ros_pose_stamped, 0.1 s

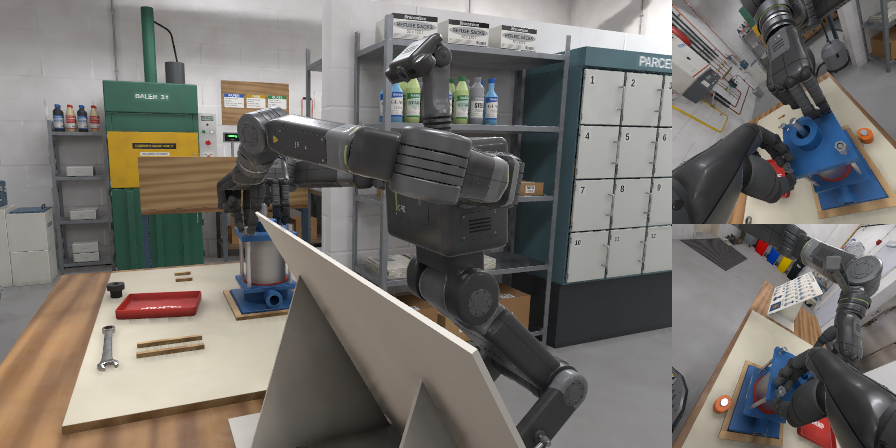R 392 -47 187, 3 9 -100, 24 97 9, 15, tips 14 32 124, 24 62 126, 6 62 125, -10 39 64, -22 38 58. L 480 45 186, 2 -9 -100, -21 97 -10, 15, tips 15 -32 124, 24 -62 125, 7 -62 125, -10 -40 66, -21 -39 59. Base. Camera 647 971 343, -35 -92 -16, -93 36 1
right_pose: {position: {x: 0.3921, y: -0.0468, z: 0.1867}, orientation: {x: 0.121, y: 0.992, z: 0.047, w: 0.007}}
right_gripper: {position: 0.0153}
right_thumb: {thumb_x: 0.0143, thumb_y: 0.0317, thumb_z: 0.1242}
right_index: {index_x: 0.0241, index_y: 0.0620, index_z: 0.1255}
right_middle: {middle_x: 0.0065, middle_y: 0.0620, middle_z: 0.1252}
right_ring: {ring_x: -0.0097, ring_y: 0.0393, ring_z: 0.0642}
right_little: {little_x: -0.0215, little_y: 0.0383, little_z: 0.0580}
left_pose: {position: {x: 0.4804, y: 0.0452, z: 0.1865}, orientation: {x: -0.107, y: 0.993, z: -0.048, w: 0.003}}
left_gripper: {position: 0.0150}
left_thumb: {thumb_x: 0.0151, thumb_y: -0.0318, thumb_z: 0.1242}
left_index: {index_x: 0.0240, index_y: -0.0618, index_z: 0.1254}
left_middle: {middle_x: 0.0067, middle_y: -0.0618, middle_z: 0.1255}
left_ring: {ring_x: -0.0097, ring_y: -0.0402, ring_z: 0.0657}
left_little: {little_x: -0.0214, little_y: -0.0389, little_z: 0.0590}
base: {forward: 0.0000, left: 0.0000, turn_left: 0.000}

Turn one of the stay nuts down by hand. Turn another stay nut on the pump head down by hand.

right_pose: {position: {x: 0.3931, y: -0.0460, z: 0.1862}, orientation: {x: -0.072, y: 0.996, z: 0.052, w: -0.006}}
right_gripper: {position: 0.0152}
right_thumb: {thumb_x: 0.0144, thumb_y: 0.0320, thumb_z: 0.1240}
right_index: {index_x: 0.0241, index_y: 0.0614, index_z: 0.1255}
right_middle: {middle_x: 0.0065, middle_y: 0.0616, middle_z: 0.1251}
right_ring: {ring_x: -0.0097, ring_y: 0.0403, ring_z: 0.0652}
right_little: {little_x: -0.0215, little_y: 0.0388, little_z: 0.0590}
left_pose: {position: {x: 0.4793, y: 0.0440, z: 0.1874}, orientation: {x: -0.296, y: 0.954, z: -0.048, w: 0.015}}
left_gripper: {position: 0.0151}
left_thumb: {thumb_x: 0.0149, thumb_y: -0.0321, thumb_z: 0.1244}
left_index: {index_x: 0.0240, index_y: -0.0611, index_z: 0.1254}
left_ring: {ring_x: -0.0097, ring_y: -0.0402, ring_z: 0.0659}
left_little: {little_x: -0.0213, little_y: -0.0390, little_z: 0.0591}
base: {forward: 0.0001, left: 0.0002, turn_left: 0.000}
